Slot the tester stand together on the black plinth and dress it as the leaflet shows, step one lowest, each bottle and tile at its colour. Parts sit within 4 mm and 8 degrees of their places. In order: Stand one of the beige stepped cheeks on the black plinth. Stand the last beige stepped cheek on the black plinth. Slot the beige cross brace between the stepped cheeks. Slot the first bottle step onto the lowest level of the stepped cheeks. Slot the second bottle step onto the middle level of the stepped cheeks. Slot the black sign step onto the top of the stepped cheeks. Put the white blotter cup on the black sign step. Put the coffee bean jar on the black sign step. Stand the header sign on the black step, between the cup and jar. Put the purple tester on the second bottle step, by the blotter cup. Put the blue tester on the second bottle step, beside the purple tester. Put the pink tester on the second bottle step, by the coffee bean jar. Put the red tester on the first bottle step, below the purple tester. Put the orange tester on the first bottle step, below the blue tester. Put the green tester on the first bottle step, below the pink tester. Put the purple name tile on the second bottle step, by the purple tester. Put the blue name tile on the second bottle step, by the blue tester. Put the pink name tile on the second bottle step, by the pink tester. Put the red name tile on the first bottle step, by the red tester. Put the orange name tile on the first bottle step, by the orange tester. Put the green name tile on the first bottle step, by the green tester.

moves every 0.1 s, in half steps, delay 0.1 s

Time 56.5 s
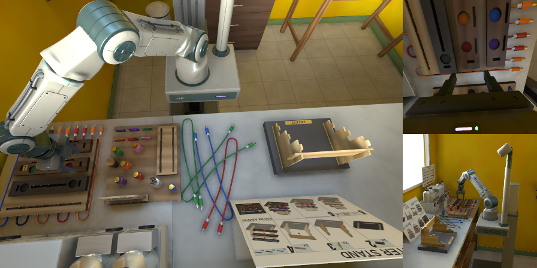C567 R382663293501600500493500600065e449571338

R399520498
R415524499
R446530499
R475532499
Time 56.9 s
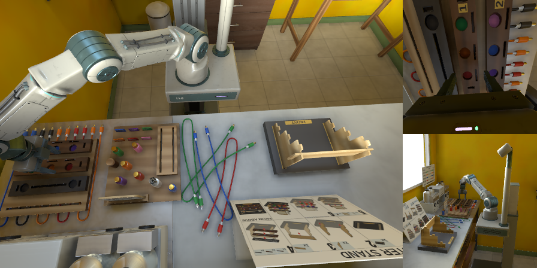C567 R364669293501600500493500600065e435586338

R494520498
hold
hold
hold
hold
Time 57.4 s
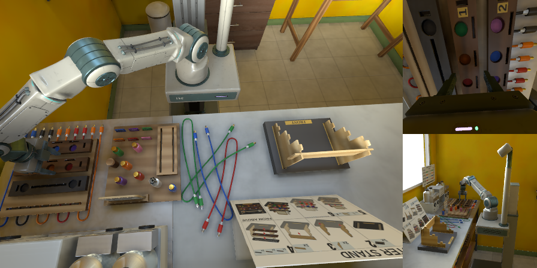C567 R363671293500600500493500600065e434587338

R500500500
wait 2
R501518498
R501536496
R501546496
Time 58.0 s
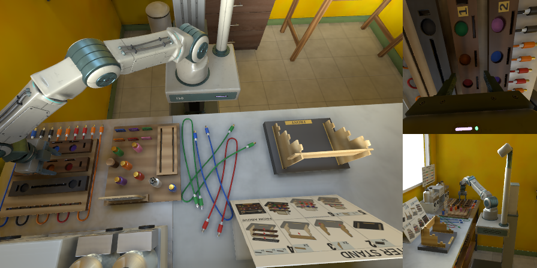C567 R363675292500600500493500600065e434589337

R500538500
R499522502
R500508500
hold
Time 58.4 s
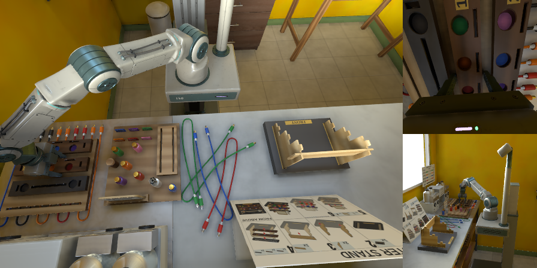C567 R363680292500600500493500600065e433591336

R502500501501500498460
R500498500501500498460
R500500500500500500460
R500500500500500500490
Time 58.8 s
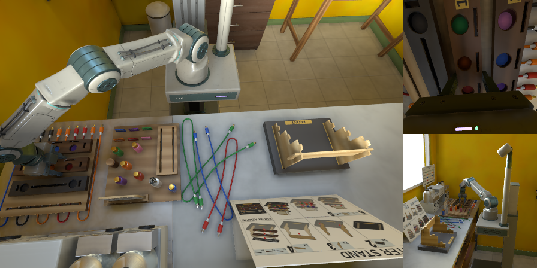C567 R363680292501600500493500600056e433592336

R502498501500500500490
R500500500500500500490
hold
hold
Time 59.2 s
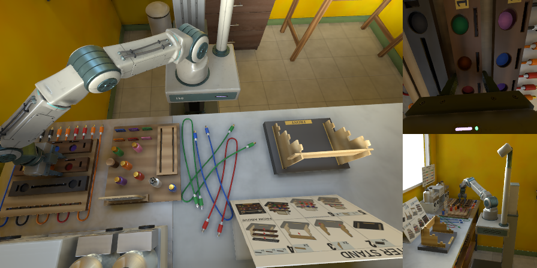C567 R363680292501600500493500600056e433592336

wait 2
R504480499
R511460497
R537446494
R565444489e558436492
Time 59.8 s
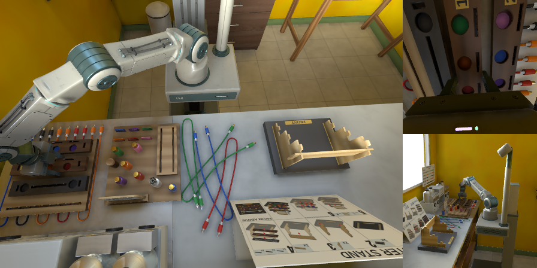C567 R366674292501600500493500600056e436586337

R588442483
R600446483
R607454491
R611462498
